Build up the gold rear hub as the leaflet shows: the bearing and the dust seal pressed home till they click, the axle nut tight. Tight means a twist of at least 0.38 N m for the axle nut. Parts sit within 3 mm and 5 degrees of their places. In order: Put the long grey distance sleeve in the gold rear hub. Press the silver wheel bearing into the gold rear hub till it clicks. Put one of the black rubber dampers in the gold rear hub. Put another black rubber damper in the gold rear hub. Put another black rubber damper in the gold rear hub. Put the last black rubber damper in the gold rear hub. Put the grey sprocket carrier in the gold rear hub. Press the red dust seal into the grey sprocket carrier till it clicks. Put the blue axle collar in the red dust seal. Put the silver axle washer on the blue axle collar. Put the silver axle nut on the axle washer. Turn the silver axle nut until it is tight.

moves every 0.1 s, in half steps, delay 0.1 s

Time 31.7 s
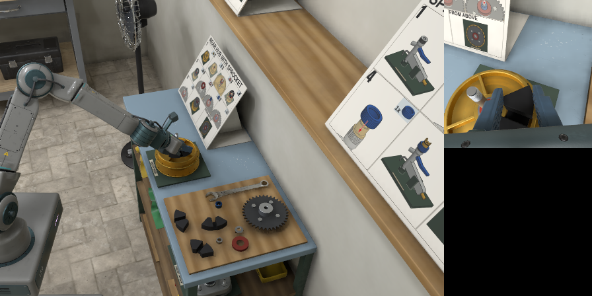C541 R478780569553567552570500428036e371694539

R501524499
R500524500
R500524500
R500522500
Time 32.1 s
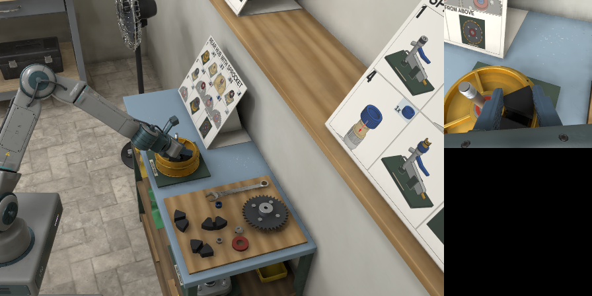C541 R478785569554567552569500428036e373697541

hold
hold
hold
R500500500500500500514
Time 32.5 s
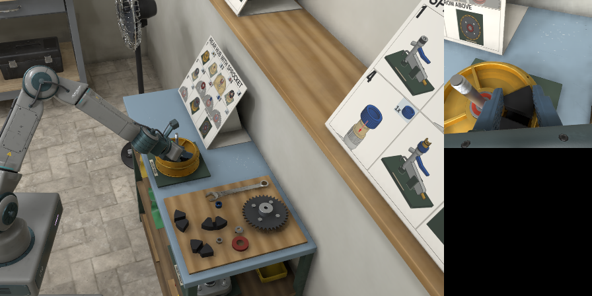C541 R478787569554567552569500428036e373698542

R500500500500500500507
hold
hold
hold
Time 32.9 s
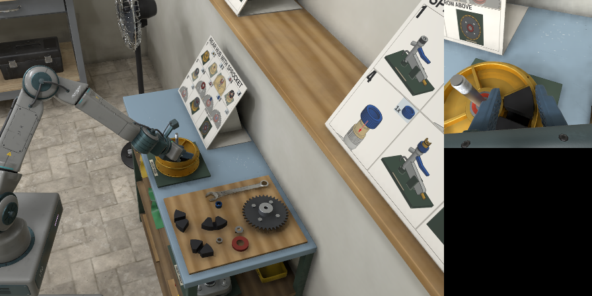C541 R478787569554567552569500428043e373698542

hold
R493482493
R485464486
R472446471e467454468
R465440461e461446460
R472446457500502500500
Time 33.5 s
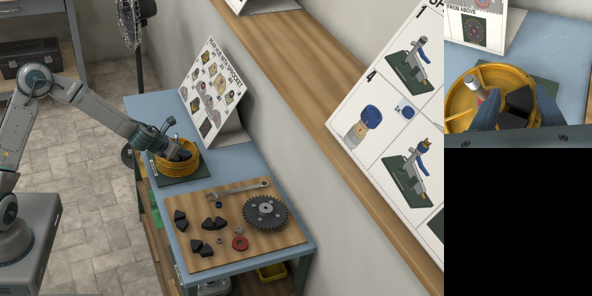C541 R474779565554567551569500428043e368689536

R490458455500506500540
R502490436500514500540
R506518415499518501540
R507534397500520503522e516508504
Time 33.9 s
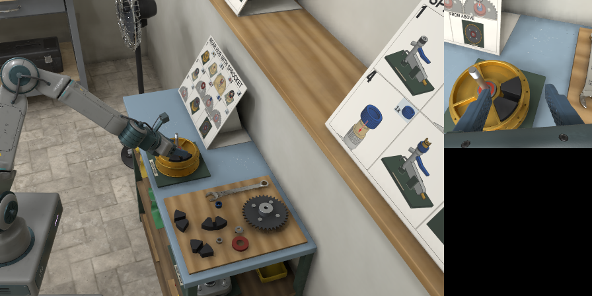C541 R472773554557567548564500424092e366684531

R510538394501522501500
R508538392500522500500
R507538391497522500500
R508536389499522501500
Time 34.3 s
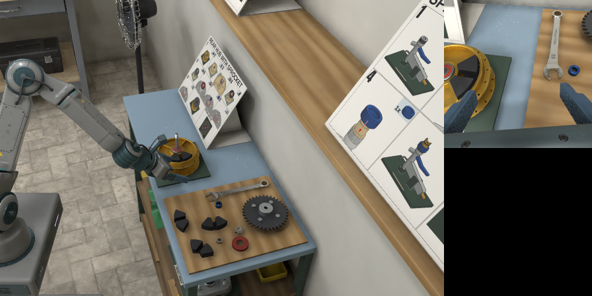C541 R474781532563567539552501415105e371687532

R508536392500522500500e543526510
R507536397500522500500e547530511
R507536405500520500500e547530509
R505534433500514500500e543528507
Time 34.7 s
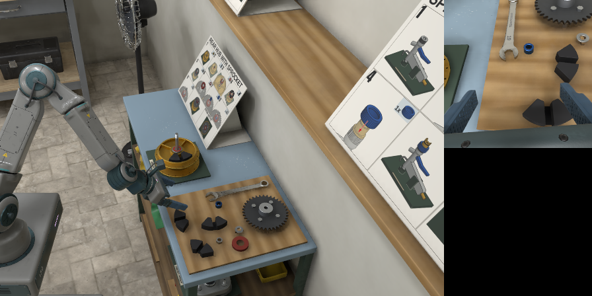C541 R475788511568567529539500408105e381693533

R503532465500508500500
R500520489
hold
hold
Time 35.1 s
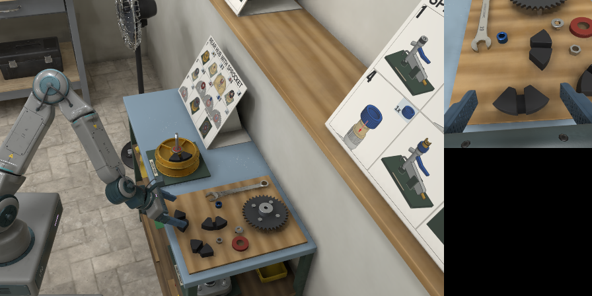C541 R476793504570567525534501406105e385696535

hold
R507516501
R511530503499500501500
R510538501
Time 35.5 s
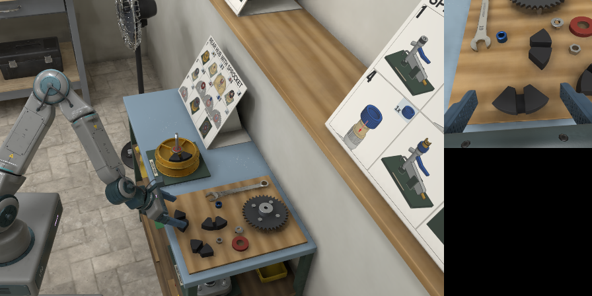C541 R476795504570567525534501406105e387699536

R504532501
R500520500
hold
hold
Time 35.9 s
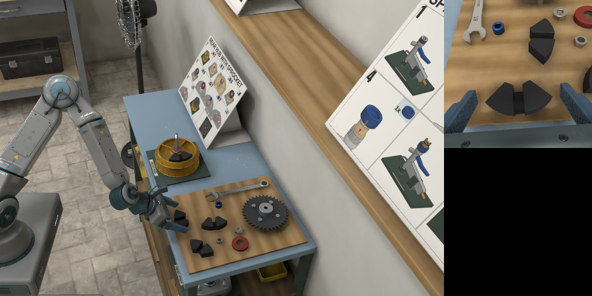C541 R477801504569568525534500406105e390703538

hold
R500500500500498500460
R500500500500498500460
R500500497500500500460
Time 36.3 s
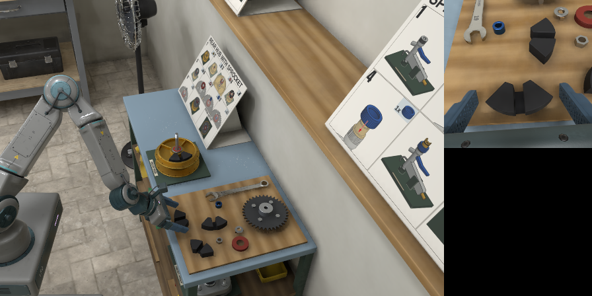C541 R477801504569568526535500406086e390703537

R500500500500500500490
R499490501500500500490
R499470504500500500490
R492452523
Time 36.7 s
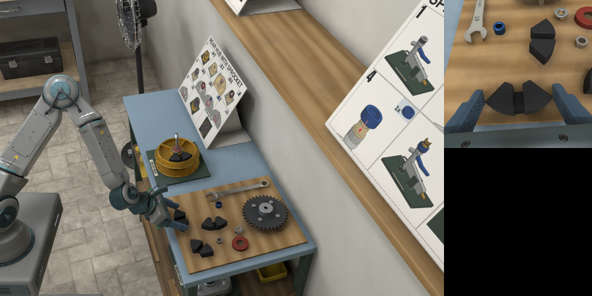C541 R477798504569568525534500406086e388700537

R484444551
R477448580
R474456594e411464504
R475462600500502500500
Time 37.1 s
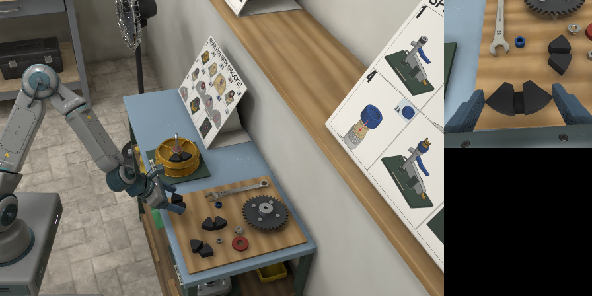C541 R473788518569568525534500406086e373691536

R473464601
R473462601
R473462601501500499500
R473462601
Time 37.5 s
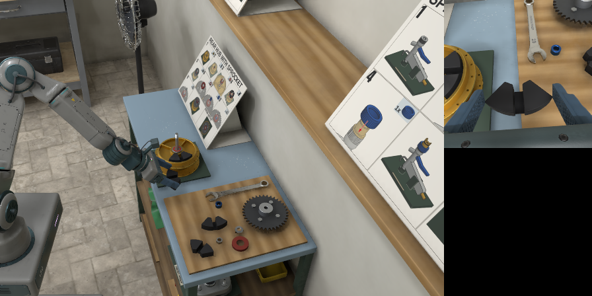C541 R468780539569568525533500406086e359685533

R473464601
R473464601
R473464601
R474480594
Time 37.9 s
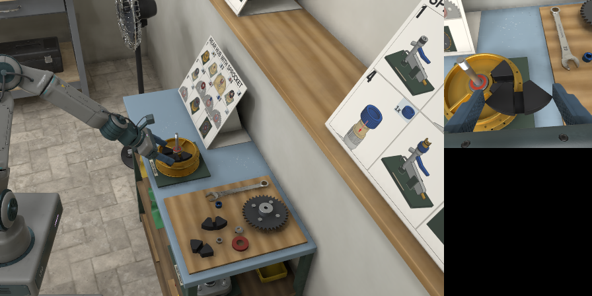C541 R462773560570567525534500406086e354679527

R478508584
R485532563
R492540534
R497532509
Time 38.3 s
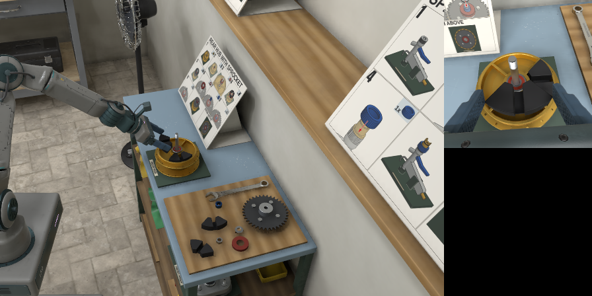C541 R459778573570568525534500406086e353684533

hold
hold
hold
hold
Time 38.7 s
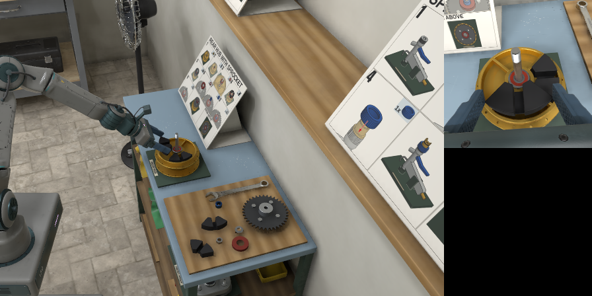C541 R459780573570567525534500406086e352686535

hold
R500508497
R500516497
R499522499
R500520500
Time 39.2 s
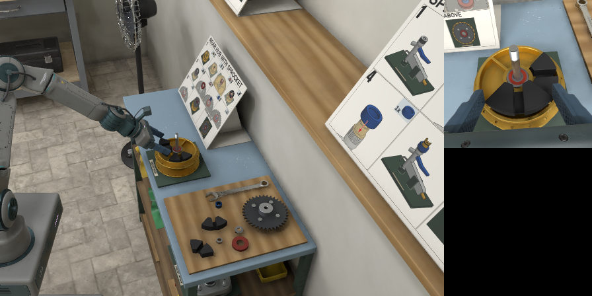C541 R459782572569568525534500406086e351688538

R500520500
R500518500
hold
hold
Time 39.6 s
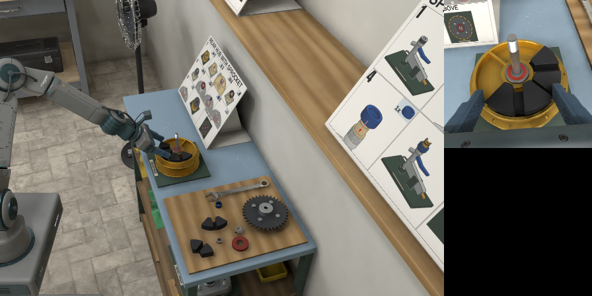C541 R459786572569568525534500406086e350692542

hold
hold
R500500500500500500514
R500500500500500500507
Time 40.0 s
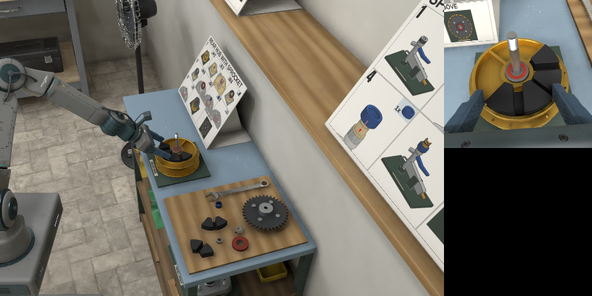C541 R459786572569568525534500406086e350692542

hold
hold
hold
hold
R491482495
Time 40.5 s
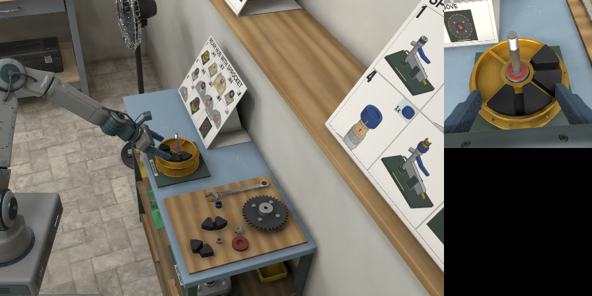C541 R459786572569568525534500406093e350692542

R481464488
R468452473500502500500
R463456454500504500463
R489478430500508500500
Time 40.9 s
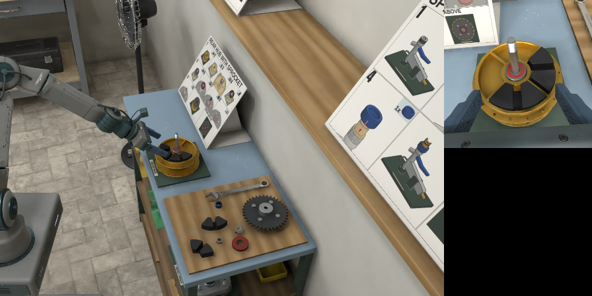C541 R455779569570567524533500406090e345684533

R521500407500512500500
R544516395500514500500
R546518393500516500500
R546516393501516499500
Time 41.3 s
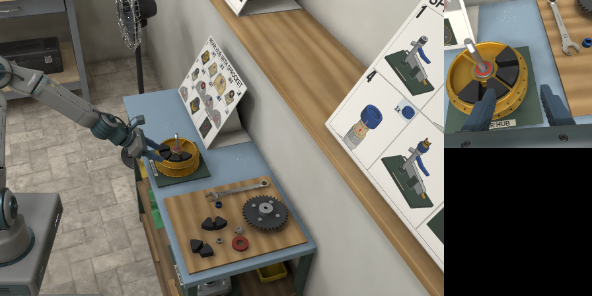C541 R459779550572567519525500403056e347685535

R546518393500514497500
R546518393499514499500
R546516393500516500500
R546516393500516500500
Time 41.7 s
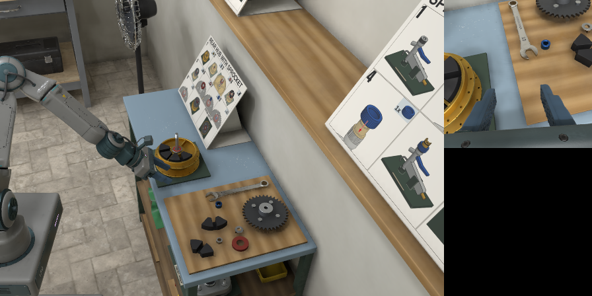C541 R468782529574567511515500401056e357690540

R546516393499514499500
R545516394500514497500
R545516391501514499500
R545516391501514499500
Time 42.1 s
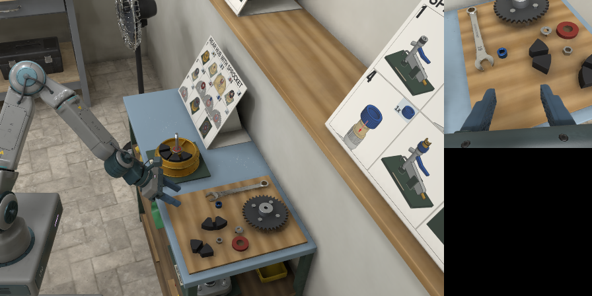C541 R477786507575566503505500400056e373696540

R545516394499514499500
R544516398499514499500
R540516405500514500500
R529520431500510500500
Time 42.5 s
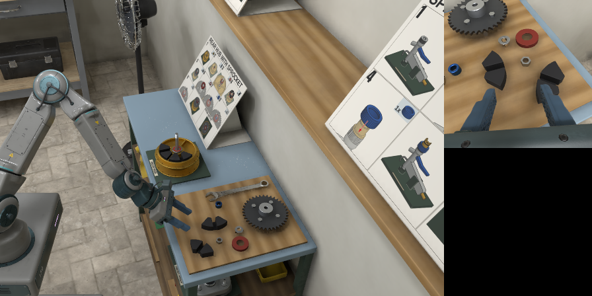C541 R486789485575566496495500400056e390701536

R514526461
R504518487499502499500
hold
R500500500
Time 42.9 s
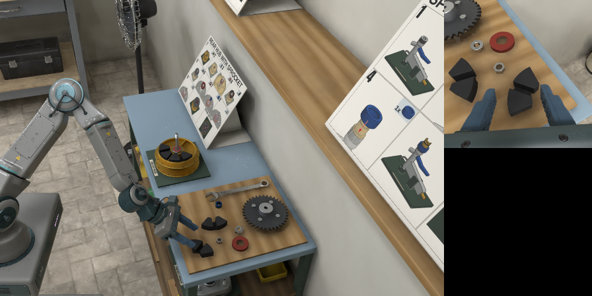C541 R489793478575565493491500400056e395705536

hold
R503504500
R507516498e512520508
R511530500e520534511
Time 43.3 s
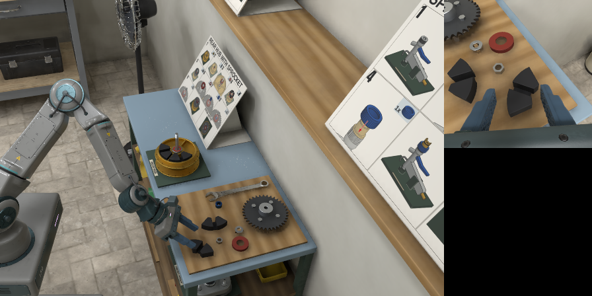C541 R489794478575565493491500400056e396707536

R510536501e520538514
R504534501
R501520499500502500500
hold
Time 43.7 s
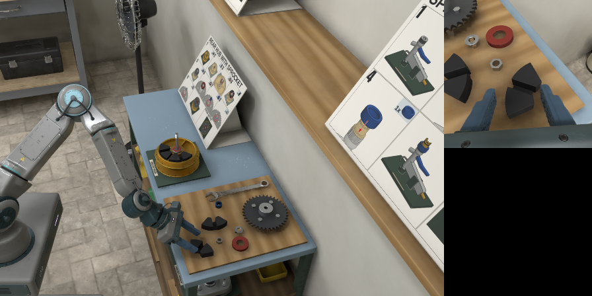C541 R491801478575565493491500400056e399713539

hold
hold
R499500499500500500460
R499500499500500500460
